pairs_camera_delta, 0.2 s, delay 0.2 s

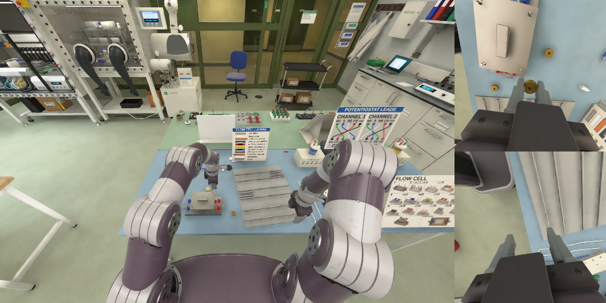R 311 287 706, 0 72 69, -1 -69 72, 64. L -74 191 868, 0 72 70, -2 -70 72, 25. Base. Camera 868, 0 -72 -69

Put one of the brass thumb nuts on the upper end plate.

R: position x=+0 y=+0 z=+0 | L: position x=-10 y=+22 z=-8 rotation rx=-0.5 ry=-31.5 rz=-30.1 grip=-6 | base forward=+0 left=+0 turn_left=+0.0
